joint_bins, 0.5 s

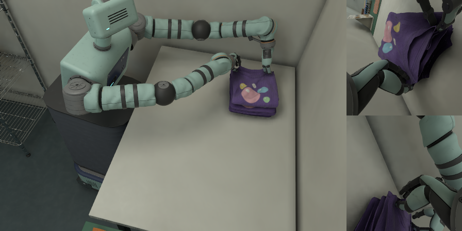R joints 109 1 -75 42 -85 33 125, 596 294 78, 44 31 -84, -10 95 29, 18, tips 13 24 105, 18 54 106, 3 54 105. L joints 87 43 -19 37 97 -105 -52, 734 330 79, 31 30 -90, -20 95 25, 11, tips 13 -28 105, 18 -51 105, 3 -51 106. Torso joints 145. Base. Camera 676 -770 1018, -22 58 -79, 94 35 0

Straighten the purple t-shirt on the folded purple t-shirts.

122 123 137 124 133 119 122 90 128 126 128 128 130 128 128 131 128 133 128 123 122 121 125 125 80 128 133 128 128 123 128 128 124 128 128 128 128 128
